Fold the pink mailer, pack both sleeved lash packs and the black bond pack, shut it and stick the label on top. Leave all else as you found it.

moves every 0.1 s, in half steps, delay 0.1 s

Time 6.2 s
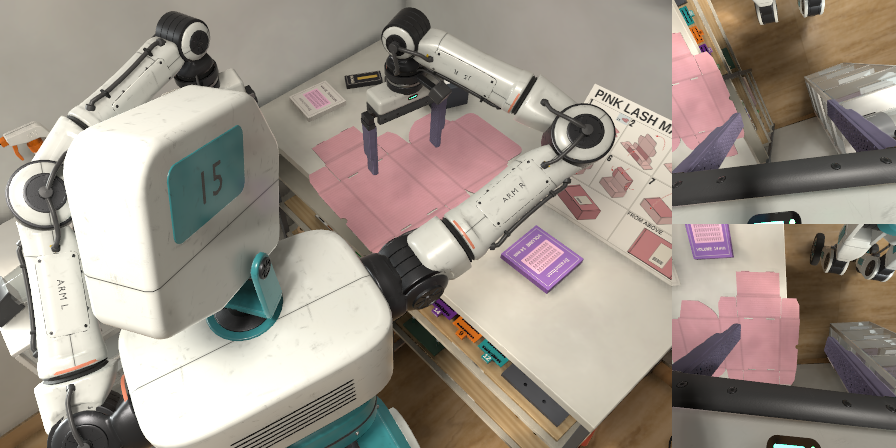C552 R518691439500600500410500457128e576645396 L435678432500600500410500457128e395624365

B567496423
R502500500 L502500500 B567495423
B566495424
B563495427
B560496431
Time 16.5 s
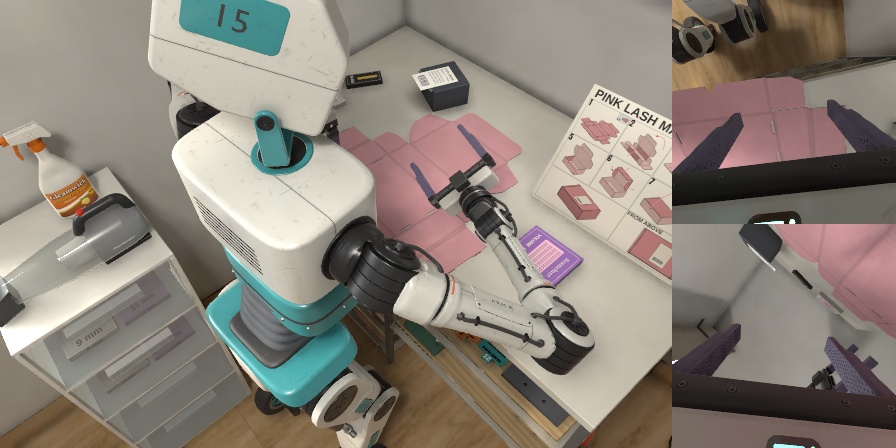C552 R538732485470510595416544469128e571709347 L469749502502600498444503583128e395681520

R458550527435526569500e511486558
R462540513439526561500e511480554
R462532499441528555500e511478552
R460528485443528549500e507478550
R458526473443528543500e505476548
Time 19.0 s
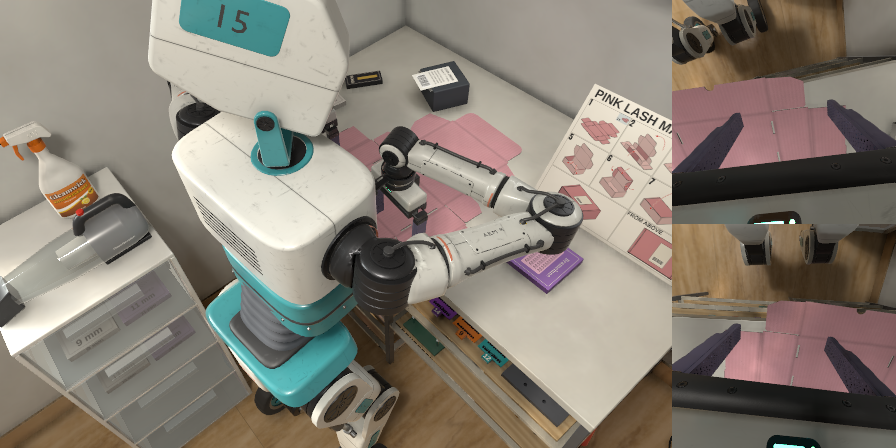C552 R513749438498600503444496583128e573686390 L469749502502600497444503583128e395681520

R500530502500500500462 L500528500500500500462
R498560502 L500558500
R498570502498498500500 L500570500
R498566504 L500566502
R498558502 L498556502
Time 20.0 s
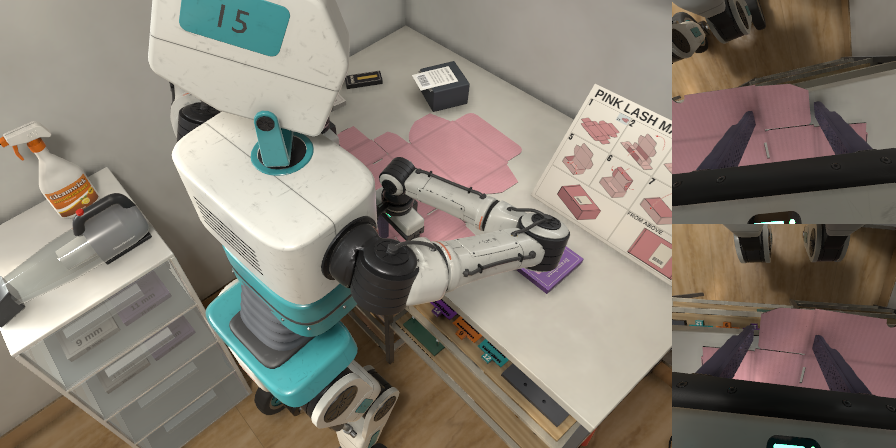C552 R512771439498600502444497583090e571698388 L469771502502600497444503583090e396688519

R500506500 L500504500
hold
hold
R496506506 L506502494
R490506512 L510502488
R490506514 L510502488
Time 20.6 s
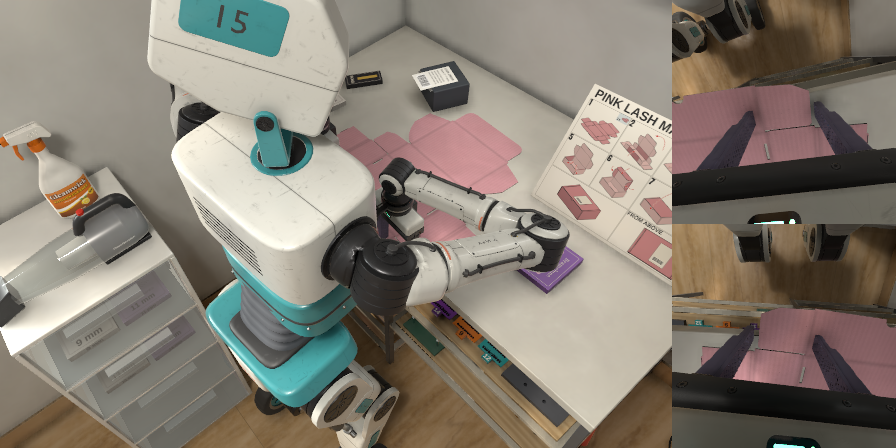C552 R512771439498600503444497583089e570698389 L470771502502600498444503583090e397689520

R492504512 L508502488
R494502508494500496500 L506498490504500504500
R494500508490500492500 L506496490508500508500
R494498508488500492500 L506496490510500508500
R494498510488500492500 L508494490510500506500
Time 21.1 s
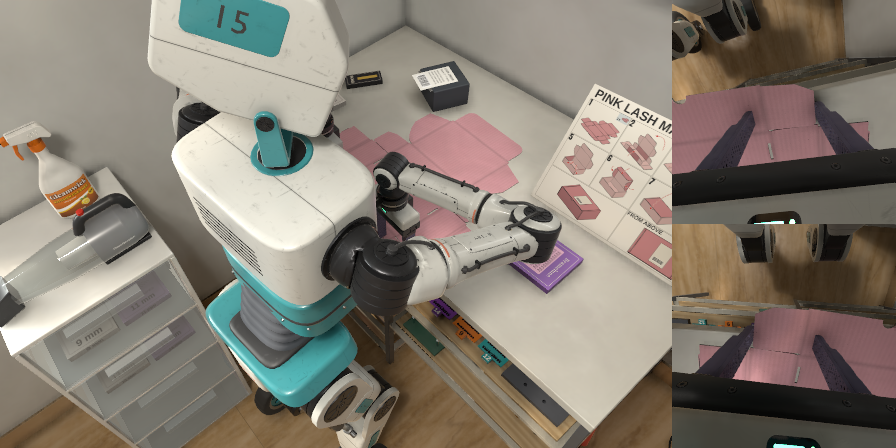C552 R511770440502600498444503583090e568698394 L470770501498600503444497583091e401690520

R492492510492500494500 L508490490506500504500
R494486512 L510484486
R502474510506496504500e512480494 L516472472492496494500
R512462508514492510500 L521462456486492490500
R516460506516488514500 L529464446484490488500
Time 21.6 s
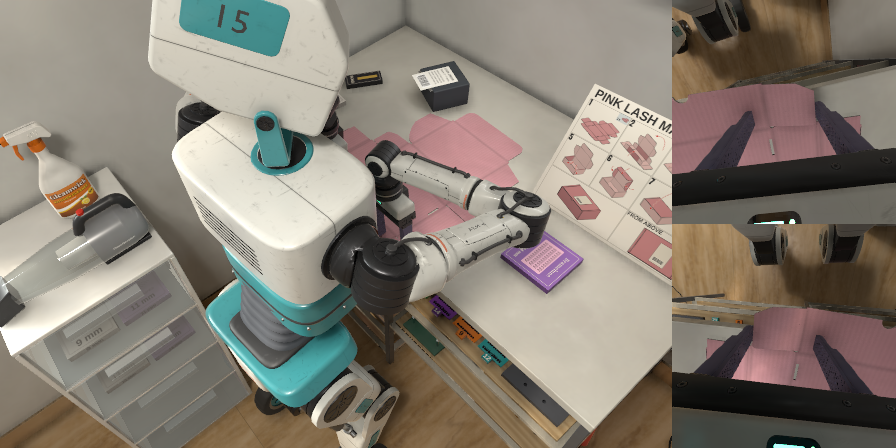C552 R512766441506599491443510582092e566695399 L472766499494600508443490581092e406690522

R520464506516486514500 L533466439482488486500
R516468510516488514500 L535470439482488486500
R506472514516490514479 L537474439482490484478
R486476526518494516500 L541480443478496482500
R469480538522496520460 L541488447474500478460e486496498
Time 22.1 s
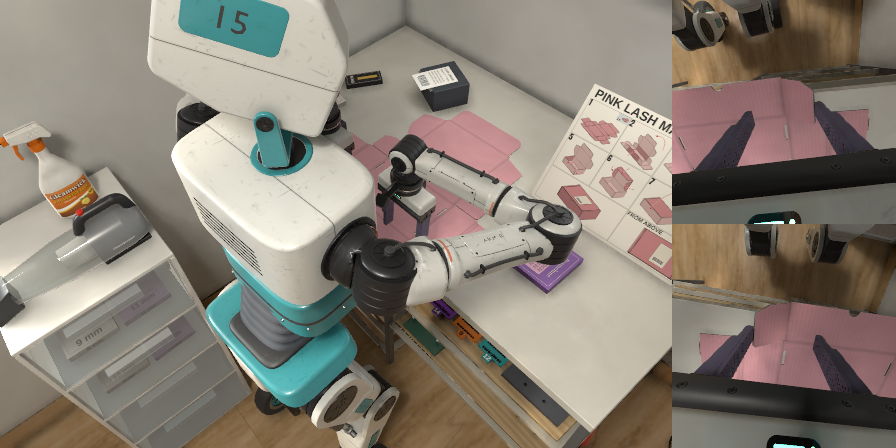C552 R517757441496600504435494576091e574690386 L478756487503600497434504575092e409689522

R461496547526498524467 L539504451472500476460e472506494
R465524541524498524480 L531522464470500476462e458516489
R478540526522500522500 L524518478474500476500
R484526518524500522500 L518518482478500478500
R488524510522500520500 L510524486480500482500
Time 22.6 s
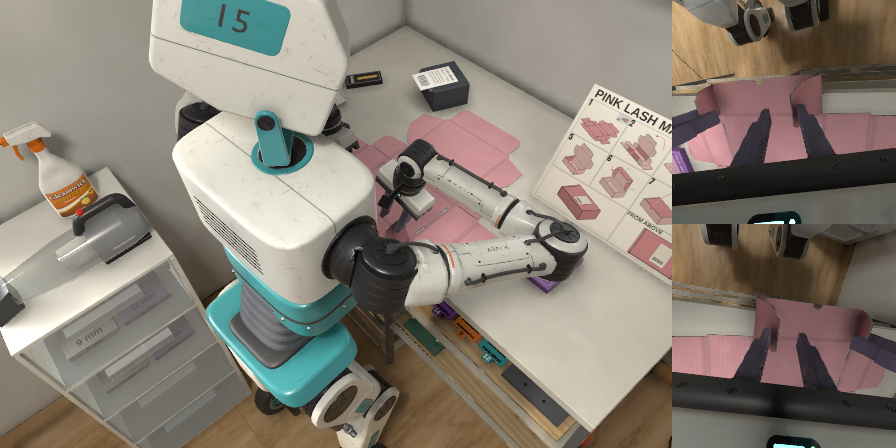C552 R510756450480595523437469572039e575695379 L487756476521595476437532571040e403691521

R492530508518500518500 L508530492482500484500
R494532508516500514500 L506532494486500486500
R494530506512500510500 L506528494490500488500
R494524504508500506500 L504524494492500492500
R496520504504500504500 L504520496
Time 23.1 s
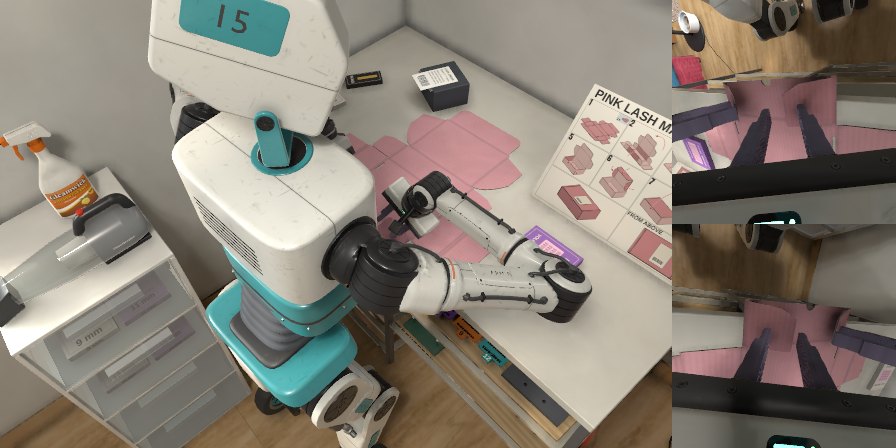C552 R508763452467586538443450565039e574703366 L489763473534586462443551565040e395693518

R498514502 L502514498498498500500
L502506498500500500500
R504488498492500494500 L496488504506500506500
R510464490484500488500 L490462510514500514500
R522444478480500482500e513448546 L480444522520500518500
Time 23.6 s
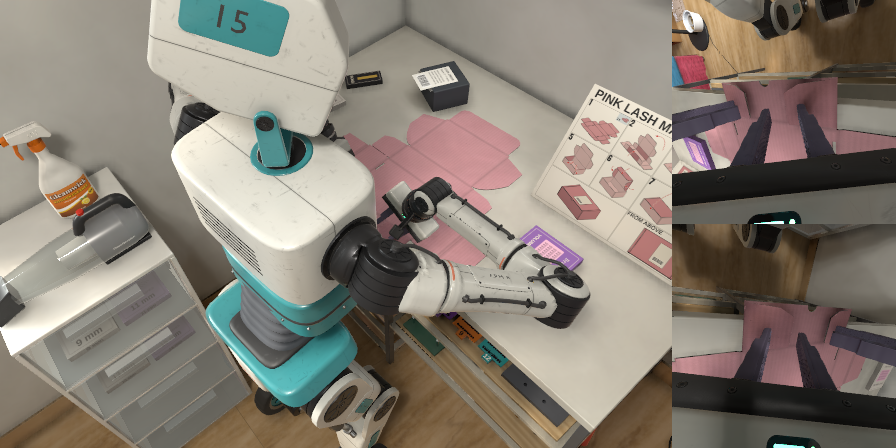C552 R507765452467587537443450565039e574704366 L489764473533586462443550565040e395694518

R532440470476500478500 L473442534524500522500
R548440477474500476500 L481442550526500524500
R562444491476500476540 L499446564524500522540
R580464513482500480540 L523466580520500516540e554482515
R595490533488500484540 L541490589518500512540e556486513
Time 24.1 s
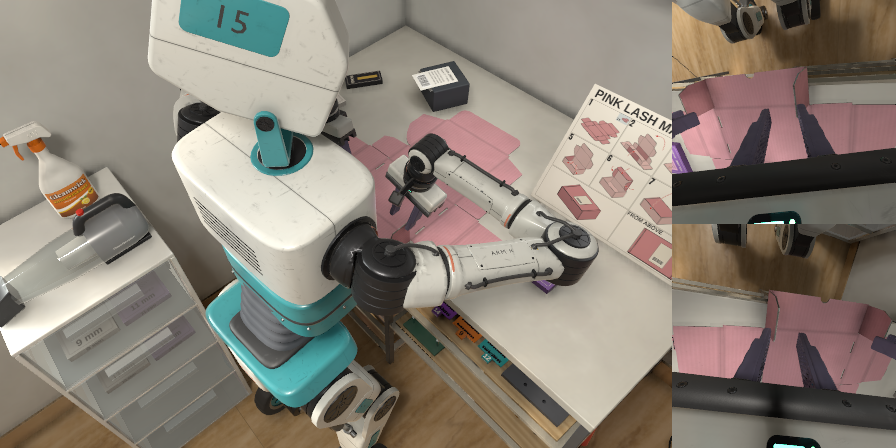C552 R518749447485597518436477573039e577689378 L485749485516597483435524573040e403688522

R599506542492500486540 L553506593514500508540
R597514547494500488540 L557514591512500504535
R595520547496500488540 L557520589512500502500
R591526547498500488540e494494520 L557526587512500502500
R583536545498502490523 L555536577512498502500
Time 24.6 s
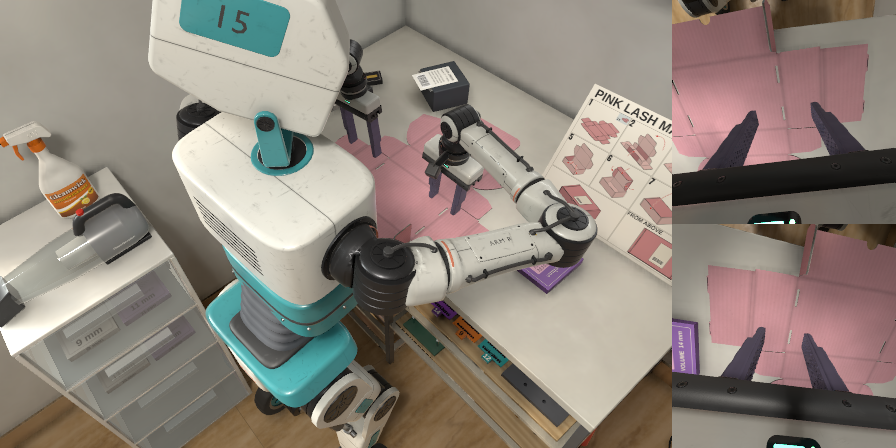C552 R544750458497600509434491574067e576685383 L499750509509599495434510575081e418687524

R571542543496502492500 L549544565510498502500
R553546535496500492500 L541548549508500502500
R536542527 L531542534506500502500
R518526514 L516526518
R506508504
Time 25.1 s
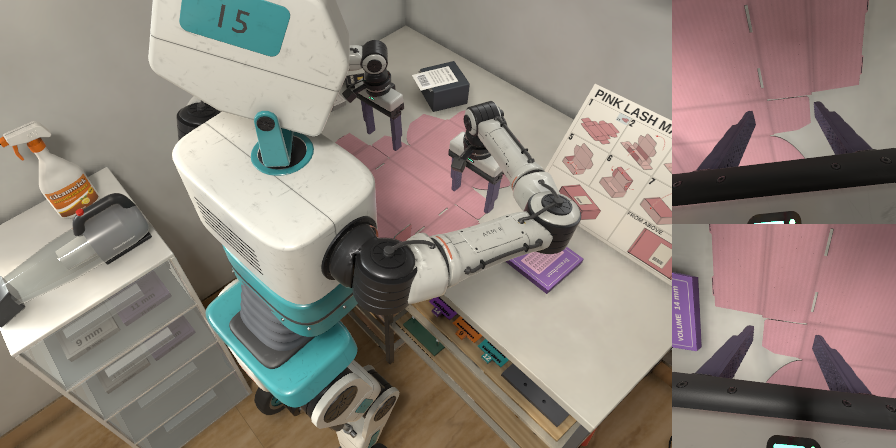C552 R562761468503600505434498575090e573688391 L511761525506600502434502575089e432691522

hold
hold
R502524508502502500500 L506524508500502498500
R504544514 L508546516498502498500
R502544510 L506544510498502498500
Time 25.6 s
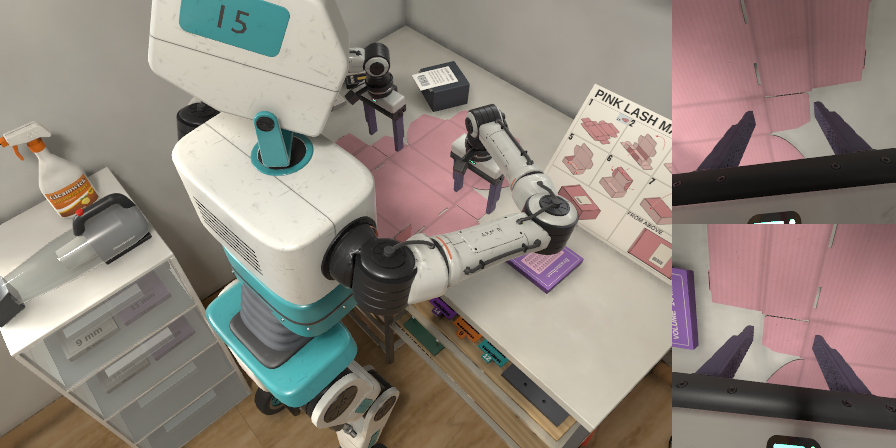C552 R563764469504600506434498575090e572689391 L512764527507600503434503575089e433692521

R498528506502500500500 L504526502
R496514506 L506514494
R494504508 L508506490e510496500
R492506510 L508502492
R490504510498500500500 L510502490500500500500
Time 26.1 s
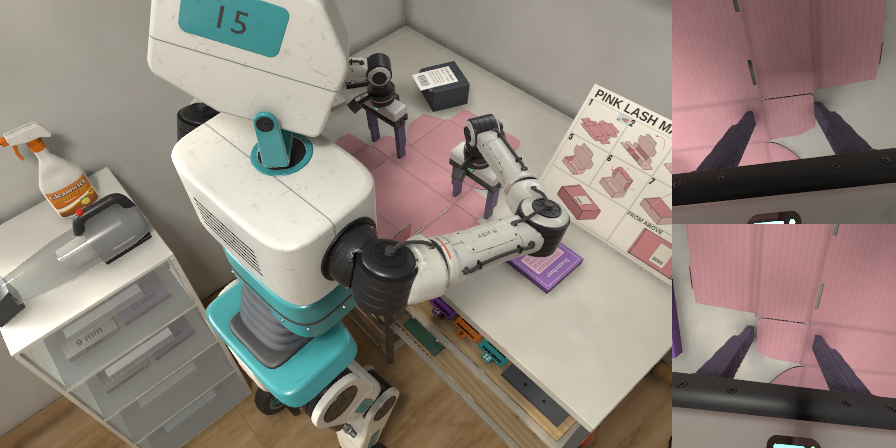C552 R562770471503600507434497575089e570693393 L514771527507600502435503576090e434694520

R492502506494500496500 L508500490504500504500
R492500506490500490500 L508496490508500508500
R492498506488500490500 L508496490510500510500
R492498506490500490500 L508494490510500508500
R492492508494500494500 L510490488506500506500
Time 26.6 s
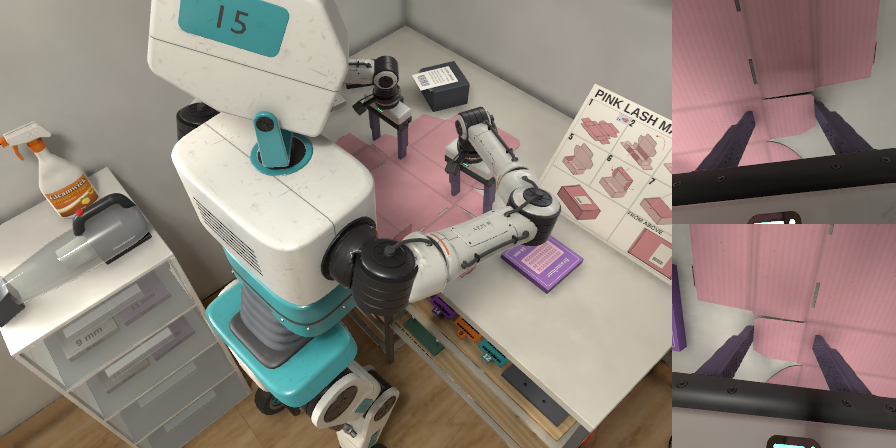C552 R562769472509600500435506576090e567691399 L514770527501600509434494575091e439693520

R490484510e494484514 L510484488
R486474512506500504500 L514472484492502494500
R482464516512498510500 L516462482488502488500
R480462520514498514500 L518462478486500486500
R478464522516500514500 L520466476484500486500
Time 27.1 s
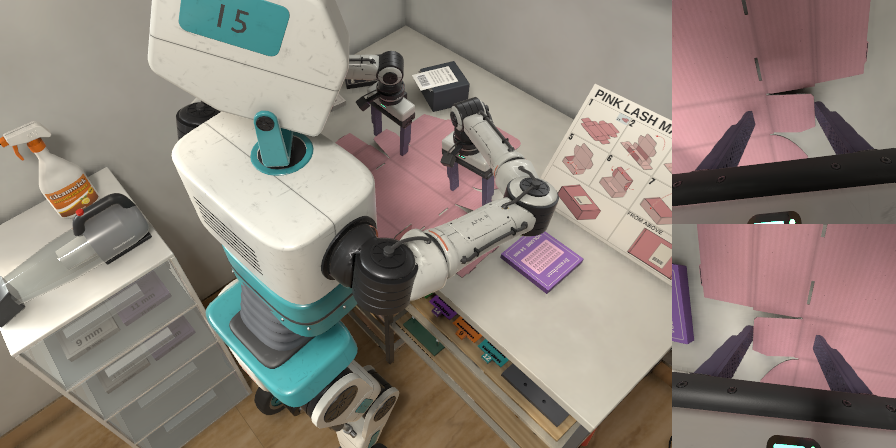C552 R561764473510599499435507575091e567688400 L515763525501600510435493575091e440691520

R476468524516500514500 L522470474484500486500
R474472528516500516479 L526474472482500486479
R467478537518500518500 L531478464480502482500
R461486543522500520460 L537486457478502480460
R459502545526498522460 L537502457476500478462
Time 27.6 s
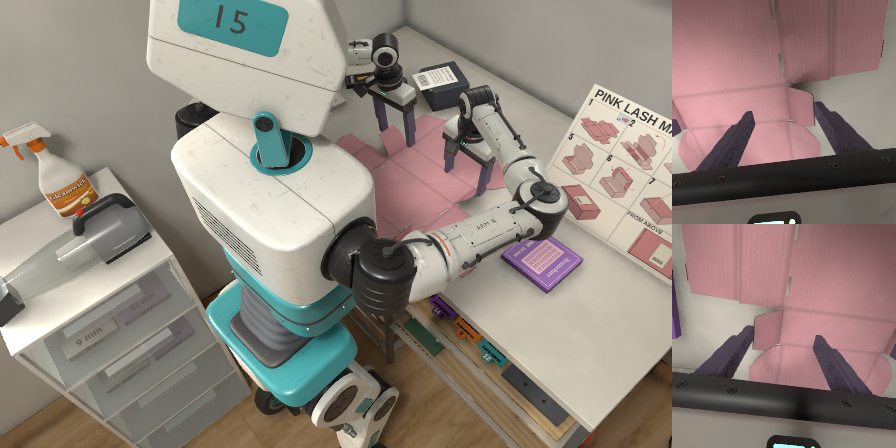C552 R556754478500599511435491576091e570686397 L520754520512599497435510575088e437689521

R467528537524498524472 L531526466474500480475
R478540522522500524500 L520536478476500480500
R488542514520502522500 L514536486476500480500
R488526512522500518500e507532464 L512524488480500480500
R492530508520500516500 L508530490482500482500e476522496
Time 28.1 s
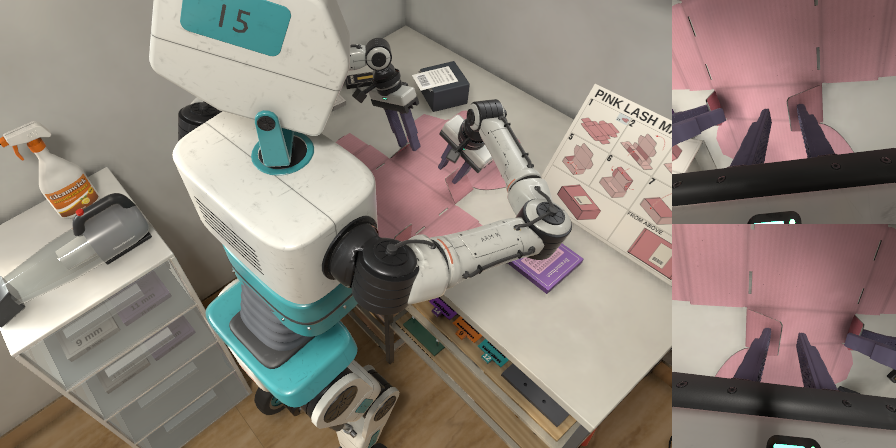C552 R549757487481593532439464571040e571695391 L527757512529593476439537570040e433696520

R494532506516500514500 L506532492486500486500e482518496
R494530506512500510500 L504530494488498490500e488522494
R496524506508500506500 L504524494492500494500
R496520504504500504500 L502520496496500496500
R498514504 L504514498
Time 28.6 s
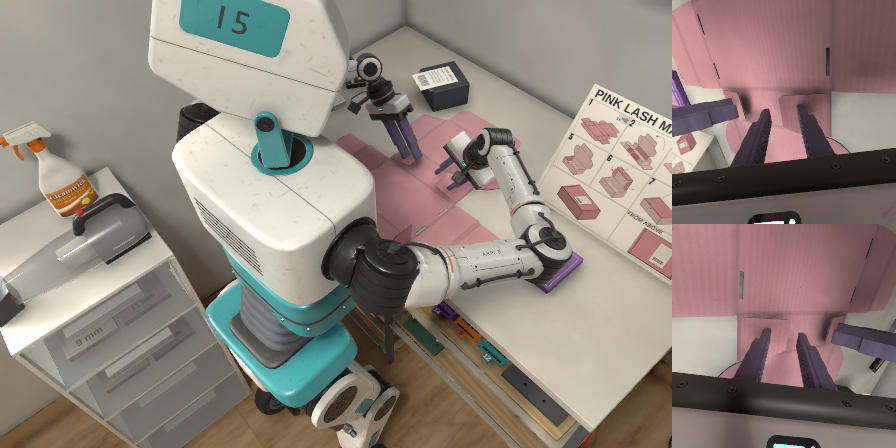C552 R547764489471585544444448564039e571702384 L529764510539585465444552564040e429702519

R498512502 L502510498
R498512502 L502510498
hold
hold
R502488498494500494500 L498484504506500506500
R510464490486500488500 L490460512514500514500
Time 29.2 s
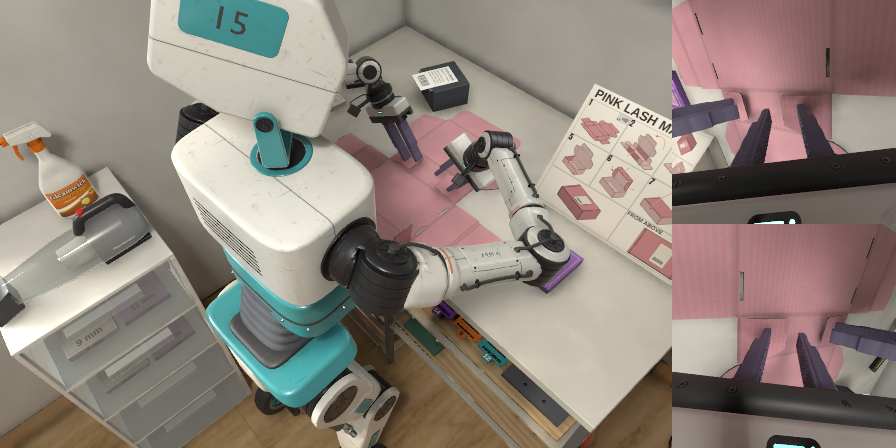C552 R547765489471585544444447564039e570703384 L529765509540585465445553564039e429703519

R522444478480500482500 L478442524522500520500
R527440464476500478500 L466442533524500522500
R523442450476500478500 L454444533522500522500
R517448438478500482540 L440450527520500520540
R515462422480500486540e518458476 L424462523516502518540
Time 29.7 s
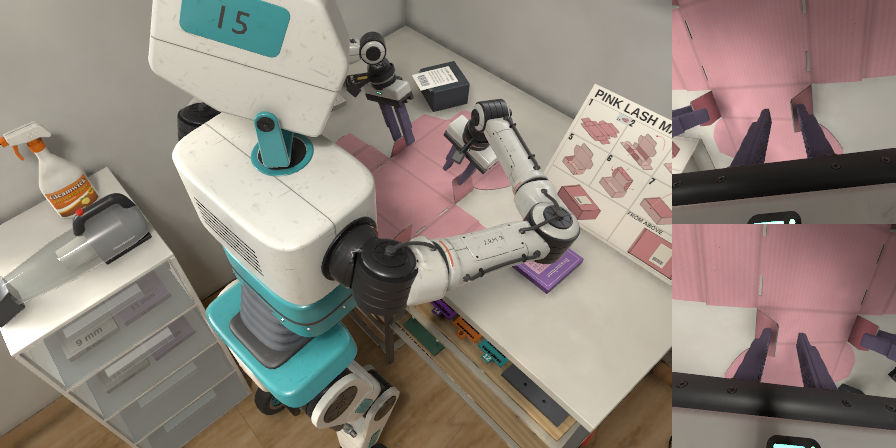C552 R552752481486595527437470572040e573690388 L522752516525595482437530572040e430692522

R513478410480500488540e519466462 L412478523512502516540
R511494404482498492540 L406496521508500514540
R509506404486498496521 L406510519506500514521
R509520404486500498500 L408518519504502514500
R509530408486500498500 L412526519504502512500e442492495
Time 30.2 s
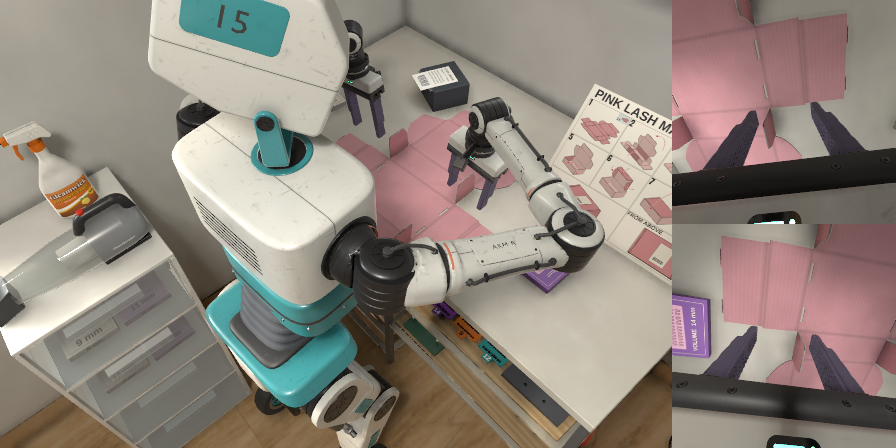C552 R555747457495599512435488575080e578684376 L498747522511599494435512575080e416686524

R505542422488498498500 L424542515502500510500e448496493
R503552438492498498500 L440552511502500508500
R501554458494500498500 L460554507502500506500
R500546476 L476546504
R500528488 L488528502502500502500
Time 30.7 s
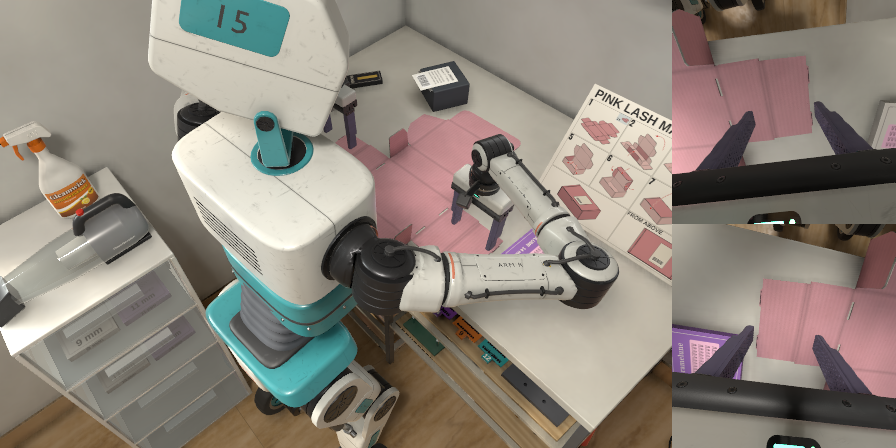C552 R556759438498600503434496575090e579687364 L480758526503600497435505575090e403687522

L496510500
L500500500500500500500
L500500500
hold
hold
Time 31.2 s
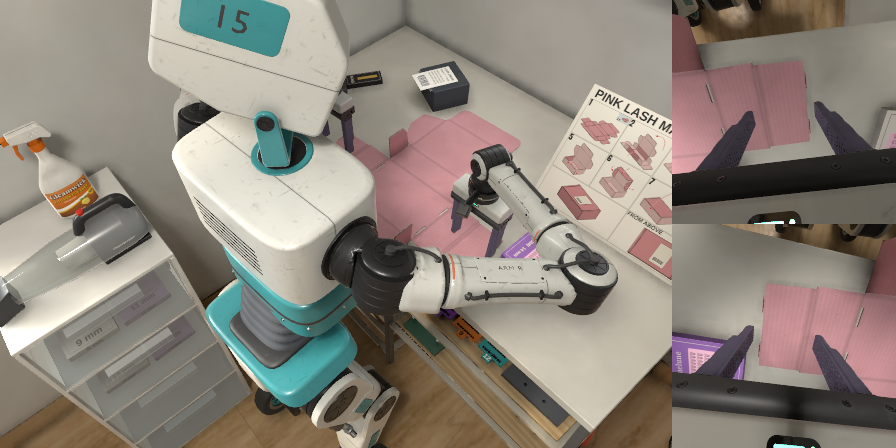C552 R556762436498600503435496576090e579689362 L478762526502600497435504576090e402688521

R502524502 L502524500
R502546502 L504546500
R498544502 L504544498
R496528504 L504528496
R494514506500500498500 L506514492
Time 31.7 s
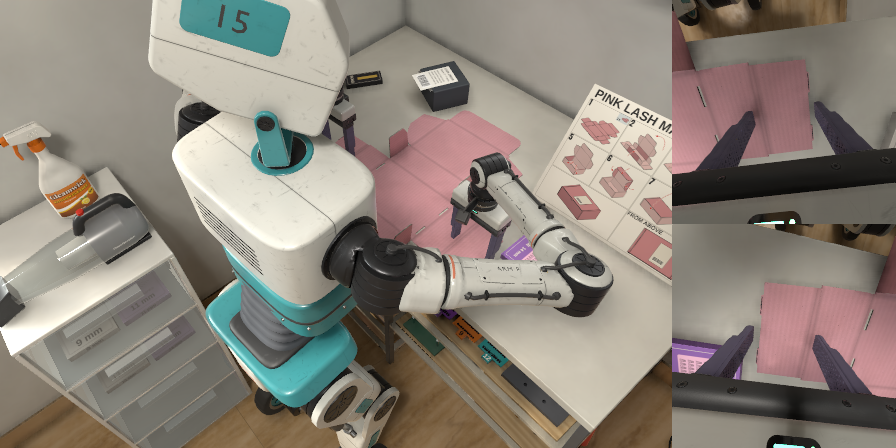C552 R556769437497600503435496576090e578692363 L479769526502600497435504576090e403690521

R492506510 L508506490
R492504510498500498500e500494518 L510502492502500502500
R492502508494500496500e498496526 L510500490504500504500
R494500506492500494500e497498534 L510498490506502506500
R494498506490500490500 L508496490508502508500
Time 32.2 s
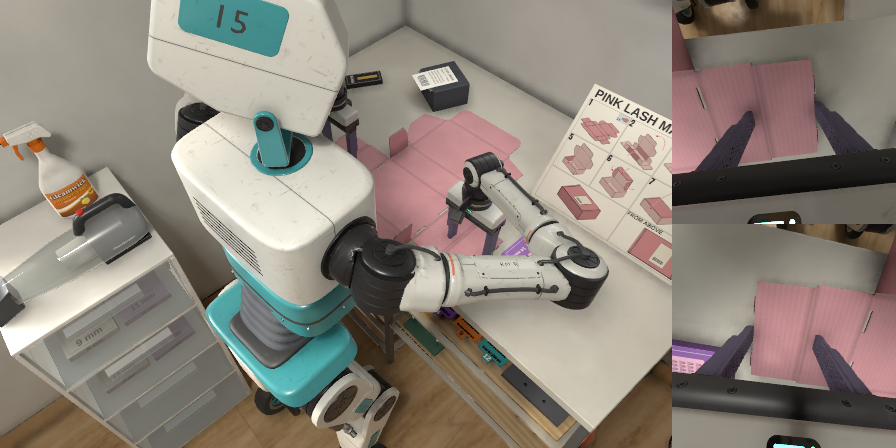C552 R555770438500600500434500576090e578692367 L480771525500600500434500575091e406691521

R494492506490500490500 L508492490510502508500
R492486508492500494500 L510486488506502506500
R490474512500500500500 L514472484498502498500
R486462516510500508500 L516460482490502490500
R480456520518500516500 L520456478482500484500
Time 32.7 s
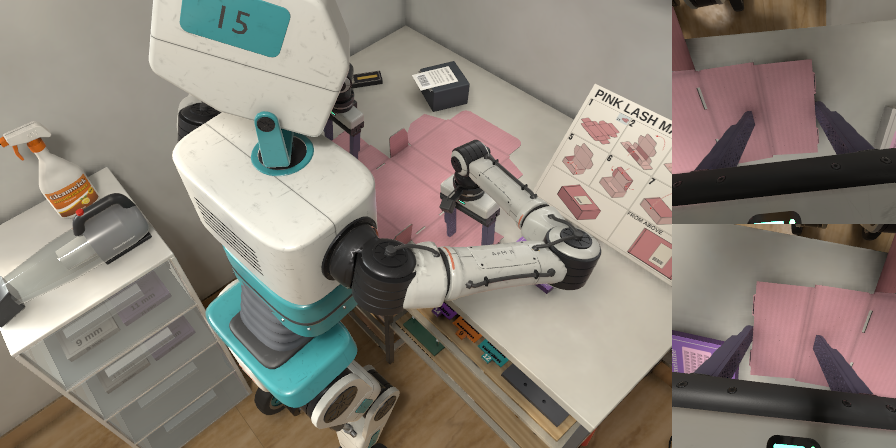C552 R555767439507599492435510575092e577690375 L481767524493600507435490575092e410691522

R476456524524498522500 L522458476476500480500e470482498
R474458526526498524500 L526460472474502476500e472480498
R480464522522500520480 L522464478478500480480e472490496
R476476528514500514500 L526474472484500486500e492500498
R471492534508500508460 L528490468492500492460e512502502
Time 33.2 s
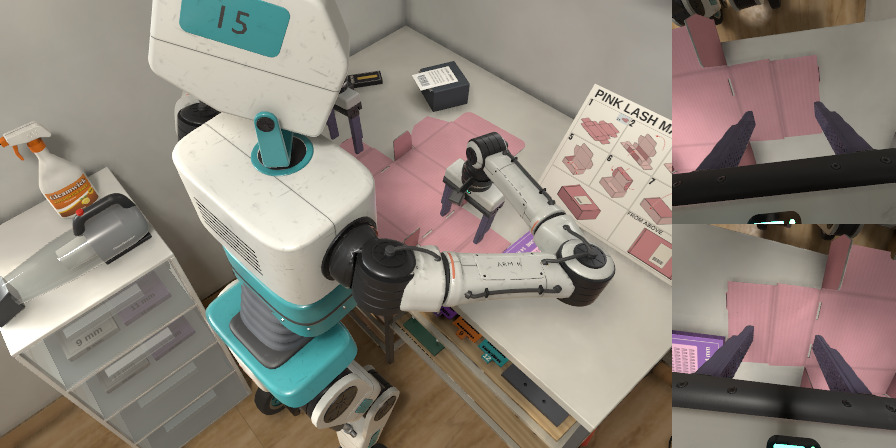C552 R550756444490599511435485575090e579688365 L486756518510599489435515575090e404687522

R472514532496500496460 L528514470504500504460
R480530522484500486460 L520530478514500514460
R496528504478500480471 L504530496522500520460
R514520486476500476476 L488520514526500522460
R526508472474500474500 L476508526528500524476
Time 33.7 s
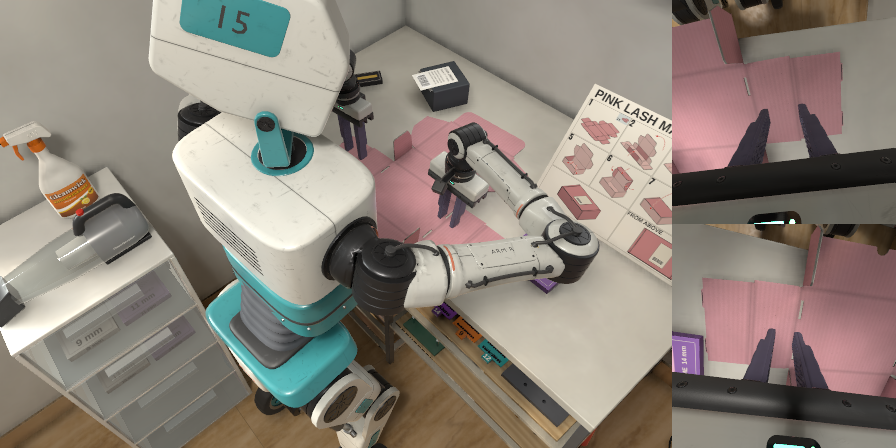C552 R544759451496600504434494575025e576690379 L491759512504600495435506575036e414689523

R530498468476500476500 L470500532526500524500
R520496478484500486500 L480498524516500514500
hold
hold
R500500500500500500488 L500498500500500500488
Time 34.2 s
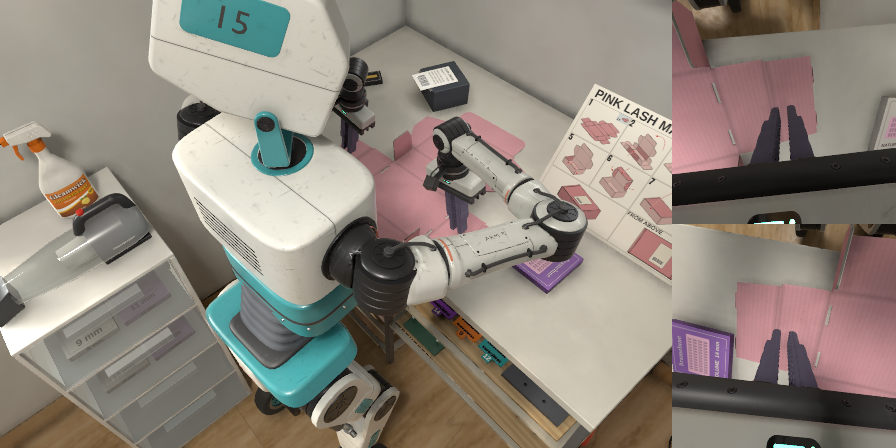C552 R550760445512598487435518574011e574687386 L486760518489599513436483575012e420689523

hold
L500500500
hold
hold
hold
R508504492504500504540 L496502502496500498540
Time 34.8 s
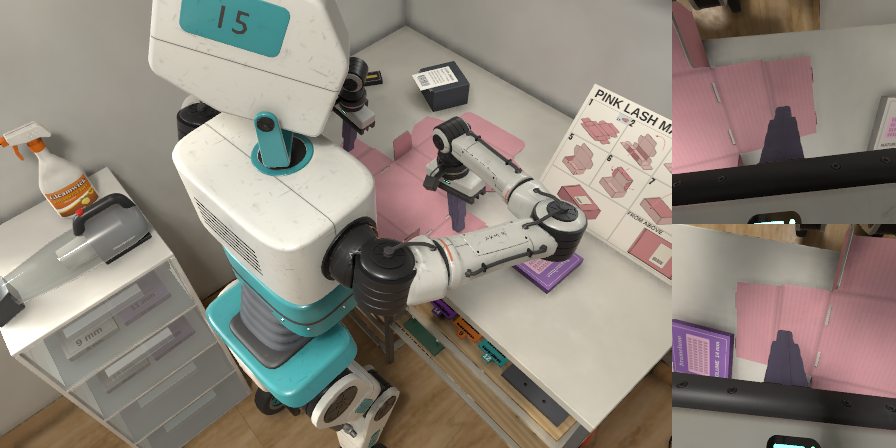C552 R550760445512598487435518574000e574687386 L486760518489599513436483575000e420689523

R518506482508500506540 L492506506494500494540
R526508476510500510540e519496438 L490508508490498490540
R532508474512498512540 L490510510488498490540
R534510471512498512540 L488512512488498490540
R532512472512498512540 L488514512488500488540
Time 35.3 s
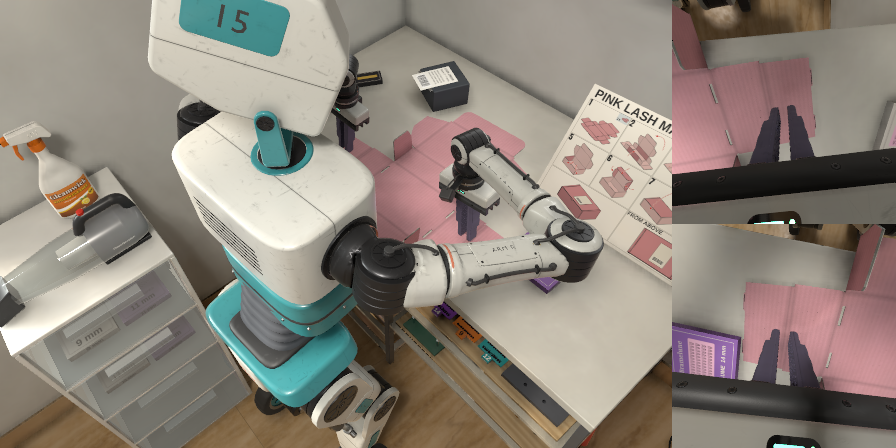C552 R555761440505600494434508575025e578687374 L484761520495600506434492575023e413689523

R524520476510498510540 L490520510490500488540
R518526482508500506526 L492524508492498492528
R510528492504500504500 L496526504494498496500
R504524498 L500524502
R500522500 L500522498
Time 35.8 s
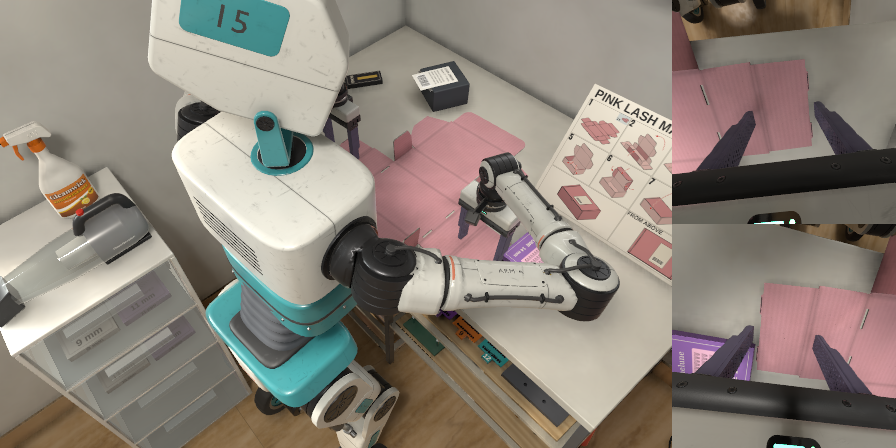C552 R561767434497600503433496574090e579689360 L482767522503600497433504574090e405690522

R500518502 L502518498
R498514502 L502512498
R498508500 L500508500
R498508500
hold
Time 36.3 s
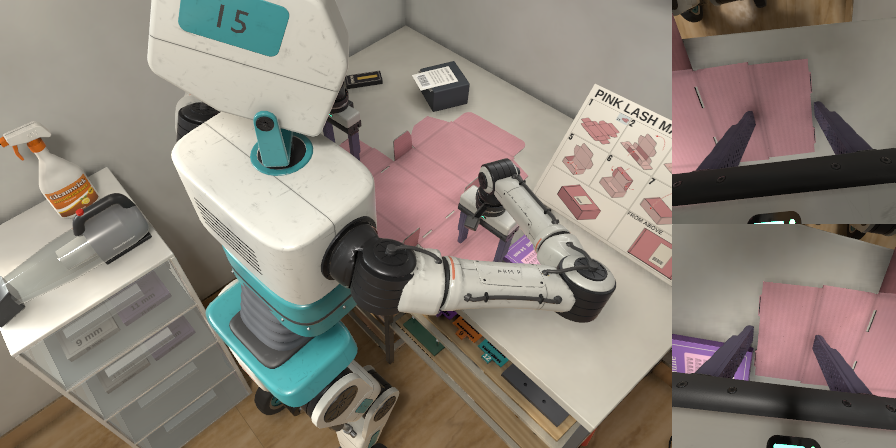C552 R561771435498600503433496574090e578691360 L482771522503600497433504574090e406691521

hold
R492504504502500502500 L504504494498500498500
R488502510 L510502490
R486502512 L512502488
R490502510 L510502488
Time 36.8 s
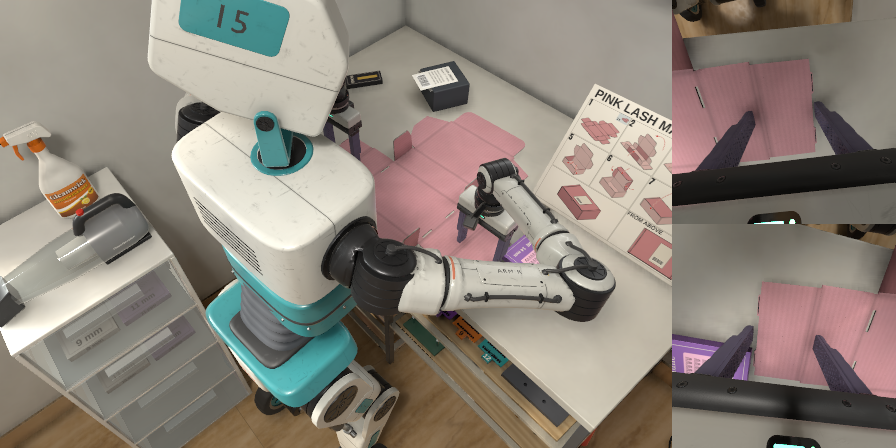C552 R560771435498600503433497574091e578691361 L483771521503600497433504574090e407692521

R492502508 L508502490
hold
L508502490496502496500
hold
hold
R492500506498500498500 L508498490502500502500
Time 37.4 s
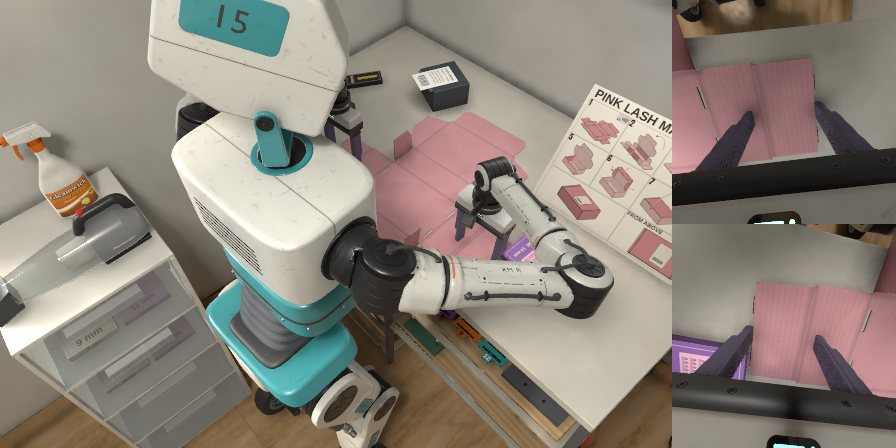C552 R559771436498600502433497574091e578692362 L483771521502600498433503574091e407692521

R492496508492500494500 L508496490506500506500
R490494508490500492500 L510494490508502508500
R490494508492500492500 L510492490508502508500
R490490510496500494500 L510488488504502504500
R488482512 L512482486
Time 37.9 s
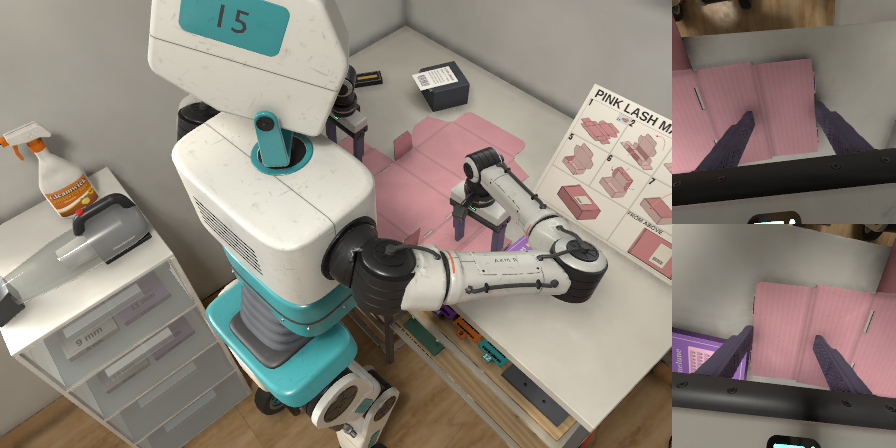C552 R559769436506600494434509574091e578691369 L483769521494600507433491574092e412692522

R486472514506498506500 L514472484494500494500
R482466518512498512500 L518466482488500488500
R480464522518500516500e506486476 L520464478482502484500
R476462524522500520500e506486468 L524464476478502480500
R474464528524498522500 L526466472476502478500
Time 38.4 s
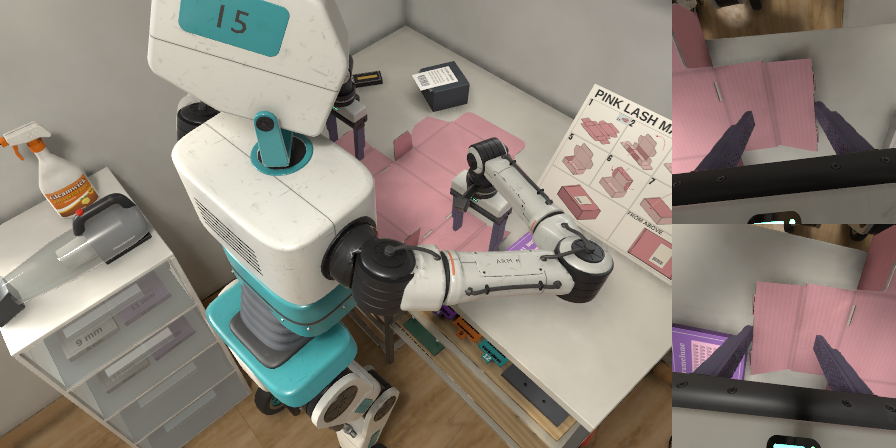C552 R558761438500600500434500575093e579688367 L485761519500600500433500574092e411690522

R470470530522498522477 L530470468478502478478
R465480539518500518500 L535480461482502482500
R459494545512500512460 L539494457486502488460e510502502
R461520543502498502460 L537522457496502500460e534510503
R468546532492498494460 L529546466508502510460e552518503
